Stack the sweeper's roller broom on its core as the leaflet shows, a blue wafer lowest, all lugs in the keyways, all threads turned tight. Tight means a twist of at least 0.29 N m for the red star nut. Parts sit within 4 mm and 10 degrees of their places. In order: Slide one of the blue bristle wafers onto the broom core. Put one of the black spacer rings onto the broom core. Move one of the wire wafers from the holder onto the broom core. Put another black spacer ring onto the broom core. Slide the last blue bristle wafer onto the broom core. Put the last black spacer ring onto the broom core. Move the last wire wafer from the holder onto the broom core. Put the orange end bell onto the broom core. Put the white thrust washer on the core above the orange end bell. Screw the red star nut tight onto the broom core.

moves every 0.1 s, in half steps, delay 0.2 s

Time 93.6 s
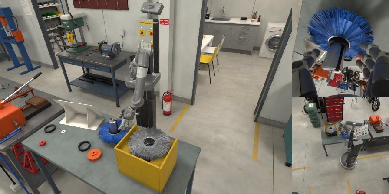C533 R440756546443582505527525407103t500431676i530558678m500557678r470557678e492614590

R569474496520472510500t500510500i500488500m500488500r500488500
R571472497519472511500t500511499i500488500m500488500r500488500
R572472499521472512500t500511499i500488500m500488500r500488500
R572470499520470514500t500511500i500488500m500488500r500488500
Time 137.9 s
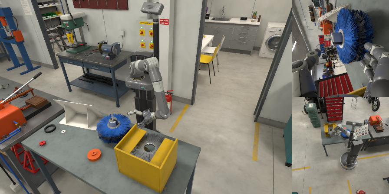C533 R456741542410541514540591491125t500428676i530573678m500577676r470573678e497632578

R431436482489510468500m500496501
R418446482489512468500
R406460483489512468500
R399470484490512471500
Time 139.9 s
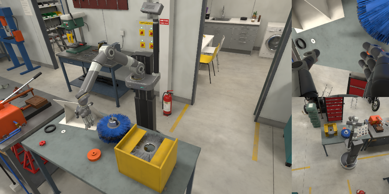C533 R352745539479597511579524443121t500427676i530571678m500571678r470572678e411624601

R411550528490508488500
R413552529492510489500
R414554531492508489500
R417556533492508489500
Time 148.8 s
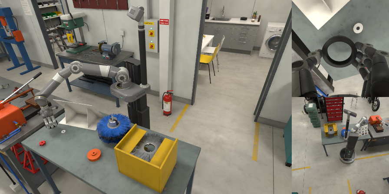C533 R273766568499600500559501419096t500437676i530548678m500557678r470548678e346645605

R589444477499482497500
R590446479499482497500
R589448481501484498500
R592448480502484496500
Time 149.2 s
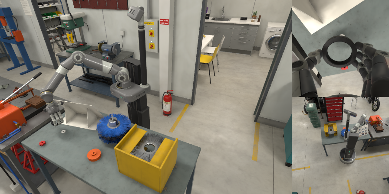C533 R290755564498600500569501427096t500437676i530548678m500557678r470548678e357625606

R592448480502484496500
R591448482499484497500
R592450485499484497500e556446514
R593450483501482498500
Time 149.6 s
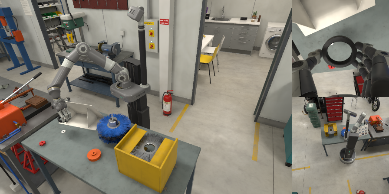C533 R311744560499600500577501436096t500437676i530548678m500557678r470548678e370610607

R591448482501482498500
R592448480501484498500
R591448482499484497500
R583450480500484496500
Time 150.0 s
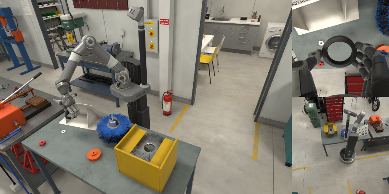C533 R332733557498600500585501447096t500437676i530548678m500557678r470548678e385598609

R573454482502484496500
R556464485501488498500
R536476491499492497500
R516488494
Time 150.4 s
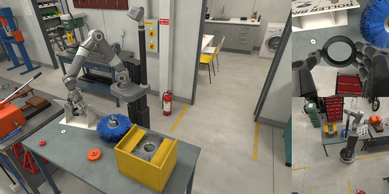C533 R348723554499600500590501457096t500437676i530548678m500557678r470548678e400590610

R504496497
hold
hold
hold
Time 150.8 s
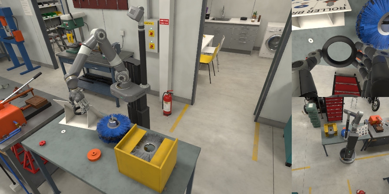C533 R351721553500600500591500458096t500437676i530548678m500557678r470548678e402590611

R500500500 B498500504
B493500514
B485500527
B478499538
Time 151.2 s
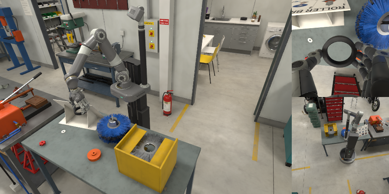C533 R355722551500600500592500462096t500437676i530548678m500557678r470548678e403590610

R506498501 B472499546
B468499553
B465499560
B464499564
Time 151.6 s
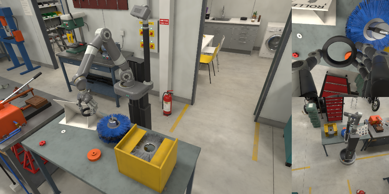C533 R375722547500600500597500476096t500437676i530548678m500557678r470548678e414590613

B465499564
B467499560
R498500499500498500500 B471499553
B477500543
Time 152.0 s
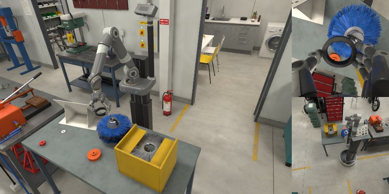C533 R406721548500600500600500498096t500437676i530548678m500557678r470548678e427590620

R498500499500500500500 B485500530
B492500517
R495500497
hold
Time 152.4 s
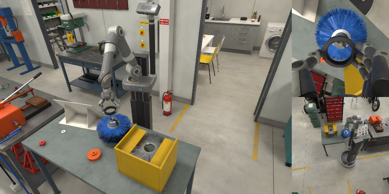C533 R416721549500600500600500506096t500437676i530548678m500557678r470548678e433590624

hold
hold
hold
hold
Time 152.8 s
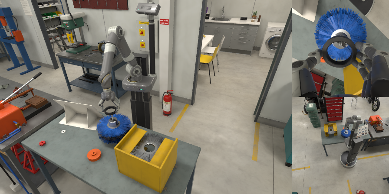C533 R415721549500600500600500506096t500437676i530548678m500557678r470548678e433590624

R500500500
hold
hold
R500506500
R500512500
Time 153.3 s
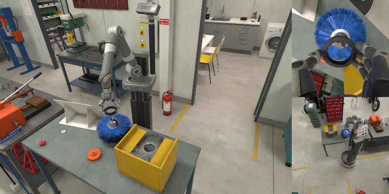C533 R416721549500600500600500507096t500437676i530548678m500557678r470548678e433590624

R501514503
R503516504
R502516501
R500512500
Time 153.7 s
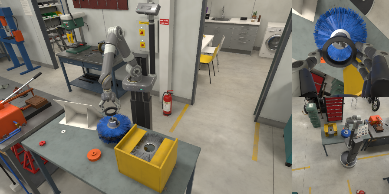C533 R416724549500600500600500507096t500437676i530548678m500557678r470548678e432590622

R499506502
hold
hold
hold
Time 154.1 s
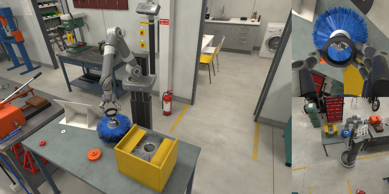C533 R416726550500600500600500507096t500437676i530548678m500557678r470548678e431591621

R501510498
R500520500
R500538500
R500554500500502500500
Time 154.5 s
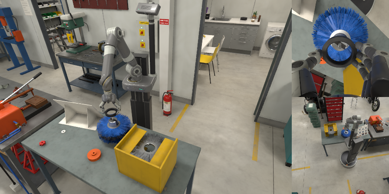C533 R416728549500600500600500507096t500437676i530548678m500557678r470548678e430592620

R500566500
R500570500
R500566500
R502558501
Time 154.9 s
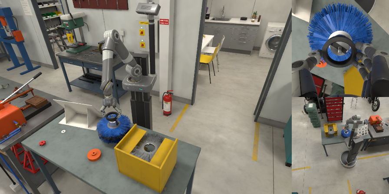C533 R416741549500600500600500506096t500437676i530548678m500557678r470548678e423598612

R502548501
R500536500
R500520500
R499510502
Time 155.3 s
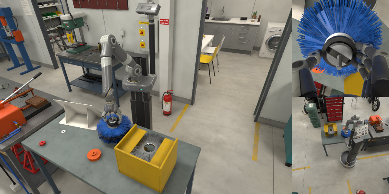C533 R416753549500600500600500506096t500437676i530548678m500557678r470548678e419603604

hold
hold
hold
Rt500516500i500491499m500492500r500491499
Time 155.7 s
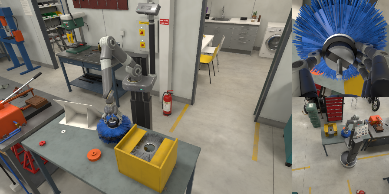C533 R416756550500600500600500506098t500436675i530549678m500557678r470549678e419604604

Rt500501500i500499500m500499500r500499500
Rt500498500i500502500m500502500r500502500
Rt500498500i500503500m500503500r500503500
Rt500497500i500504500m500504500r500504500
Rt500494500i500512500m500507500r500512500
Rt500488500i500519500m500512500r500519500
Rt500492500m500509500
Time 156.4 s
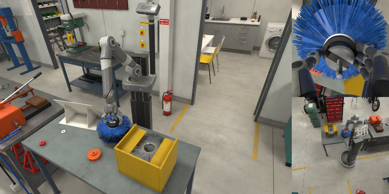C533 R416755550500600500600500506105t500433676i530554678m500561678r470554678e419604604

Rt500498500m500505500
hold
hold
hold
hold
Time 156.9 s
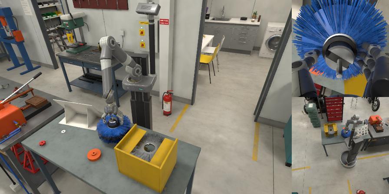C533 R416755550500600500600500506118t500428676i530570678m500570678r470570678e419604604

hold
R500492500t500510500i500492500m500492500r500492500
R501480498t500513500i500489500m500489500r500488500
R502464492501498503500i500489500m500489500r500488500
R506452483499496506500t500507500i500489500m500488500r500488500
R516448463496492509500t500504500i500489500m500488500r500488500
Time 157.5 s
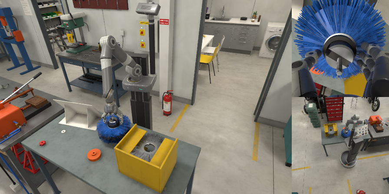C533 R416752549500600500600500506102t500437676i530562678m500562678r470561678e421601606

R526452451493488514500t500504500i500488500m500488500r500488500
R541466442492484521500t500507500i500488500m500488500r500488500
R555480442490482526500t500509500i500488500m500488500r500488500
R566494456490482526500t500509500i500488500m500488500r500488500e562496473
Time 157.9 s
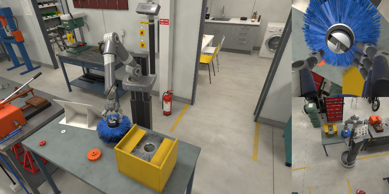C533 R420741540490599495599510513083t500442676i530549678m500548678r470547678e431597606

R574502472490482524500t500512500i500488500m500488500r500488500e560498473
R576508486490482524500t500512500i500488500m500488500r500488500e569500473
R581512493490480524500t500512500i500494500m500494500r500495500
R590516502490480524500t500512500i500494500m500494500r500495500
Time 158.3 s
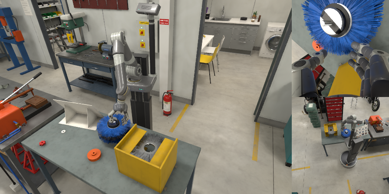C533 R435740532473595485592530525058t500453676i530535678m500534678r470533678e446596600

R594520508490480524500t500512500i500496500r500497500
R597520512489478523500t500501500i500498500m500498500r500498500
R600518513488476525500t500508498i500494499m500494499r500494499
R599512512486474524500t500505500i500499500m500499500r500499500
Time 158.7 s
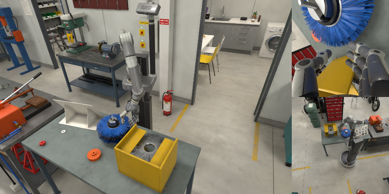C533 R457745532459586471578550537037t500466676i530527678m500527678r470527678e462599594

R594510513487474522500t500509498i500496499m500496499r500496499
R587504509486474520500t500500501i500501500m500502500r500502500
R583496503485472517500t500501500
R577490497485472517500t500500501e559520498
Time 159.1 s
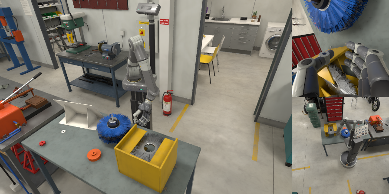C533 R476746534452576456562565544029t500472675i530525678m500524678r470524678e480604590

R568484493485472517500
R560476487485472517500
R553468479483472516500
R546462474482470514500
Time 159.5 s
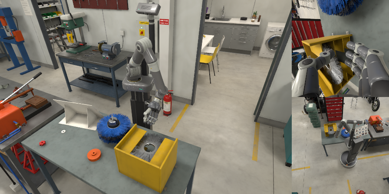C533 R494742532455562436540578548031t500472676i530526678m500526678r470526678e492607591

R538456467485470513500
R531452464485472513500
R524454465486474511500
R517460470488478507500
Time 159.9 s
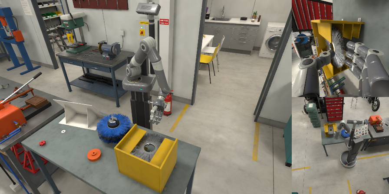C533 R503734526464551422524586545031t500472676i530526678m500526678r470526678e497606596

R510472480491486505500
R503484488495492502500
R503494495497496501500
hold
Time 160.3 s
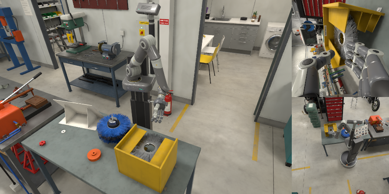C533 R506726520473543414513590541031t500472676i530526678m500526678r470526678e496604599

hold
R498508499497500501500
R498518499492500503500
R499534497485500504500
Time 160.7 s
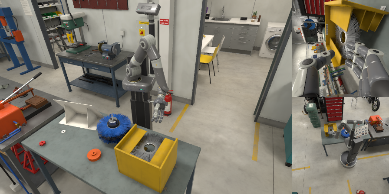C533 R507726520474542413512591540031t500472676i530526678m500526678r470526678e497605598

R499550497479500506500
R499562497476500508500e594596468
R497566496473500509500e607612481
R497564496473500509500
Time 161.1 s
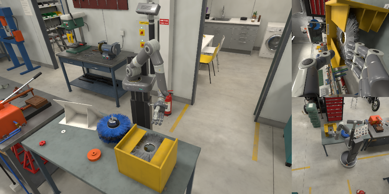C533 R506735519473530409509595529031t500472676i530526678m500526678r470526678e512620591

R496564494473500509500
R493560488474500507500
R493550479479500506500e554604504
R490534471487500505500e538574509
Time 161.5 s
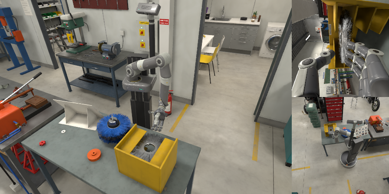C533 R505750517472506404502600506031t500472676i530526678m500526678r470526678e530647589

R488516465
R486504464
R487500467500500500500
R494500477
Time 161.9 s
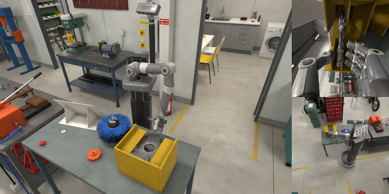C533 R504754510471499404500600499031t500472676i530526678m500526678r470526678e534657588

R495500487
R497500492e503498504
Re507502508
hold
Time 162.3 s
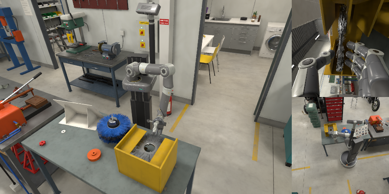C533 R502755505472499404500600499031t500472676i530526678m500526678r470526678e534658587

hold
hold
Rt500505500i500496500m500495500r500496500
hold
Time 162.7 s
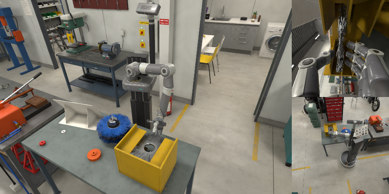C533 R502755505472499404500600499031t500472676i530526678m500526678r470526678e534658588

Rt500505500i500495500r500496500
Rt500505500i500495500m500495500r500496500
Rt500505500i500495500m500496500r500496500
Rt500505500i500501500m500495500r500496500
